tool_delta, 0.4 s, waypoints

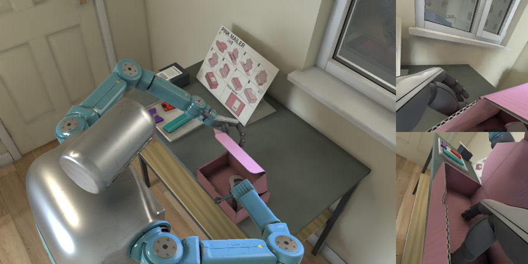R 134 1157 724, 1 100 2, 2 -2 100, 95, tips 15 -7 122, 21 102 125, 4 103 125. L 151 1027 871, 37 58 -73, -89 -2 -46, 8, tips 15 -35 124, 21 -58 126, 4 -58 125. Base. Camera 1173, 0 74 67, 100 0 0

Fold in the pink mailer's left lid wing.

R499499505500500500498t501502500i500501500m499500500 L503494507500502498492t500494500i500507500m500508500 B500500500
